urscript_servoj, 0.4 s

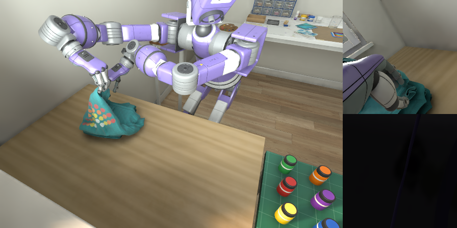R joints 133 30 -72 53 125 -100 -70, 587 -131 1010, -2 9 -100, -25 96 9, 0, tips 14 33 124, 21 48 125, 5 49 127, -13 48 122. L joints 120 -15 -86 89 32 -94 93, 495 -251 886, 25 -12 -96, -96 11 -27, 29, tips 15 -25 124, 21 -69 125, 4 -69 125, -12 -70 122. Torso joints 283. Base. Camera 897 420 1404, -58 -45 -67, -61 79 -1
servoj([2.3198, 0.5194, -1.2644, 0.9255, 2.1739, -1.7449, -1.2158]) # right
rq_move(254) # right
set_thumb([0.014, 0.033, 0.124]) # right
set_index([0.021, 0.048, 0.125]) # right
set_middle([0.005, 0.049, 0.127]) # right
set_ring([-0.013, 0.048, 0.122]) # right
servoj([2.0917, -0.2558, -1.5096, 1.5489, 0.5536, -1.6355, 1.6278]) # left
rq_move(177) # left
set_thumb([0.015, -0.025, 0.124]) # left
set_index([0.021, -0.069, 0.125]) # left
set_middle([0.004, -0.069, 0.125]) # left
set_ring([-0.012, -0.070, 0.122]) # left
set_torso([0.283])
set_base([0.000, 0.000, 0.0000])

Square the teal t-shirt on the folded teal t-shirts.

servoj([2.3223, 0.5192, -1.2642, 0.9258, 2.1738, -1.7457, -1.2141]) # right
rq_move(255) # right
set_thumb([0.020, 0.069, 0.108]) # right
set_index([0.018, 0.029, 0.115]) # right
set_middle([0.005, 0.037, 0.120]) # right
servoj([2.1683, -0.1245, -1.5307, 1.7379, 0.6714, -1.5830, 1.5924]) # left
set_thumb([0.015, -0.024, 0.124]) # left
set_ring([-0.012, -0.069, 0.122]) # left
set_base([0.000, 0.000, 0.0003])
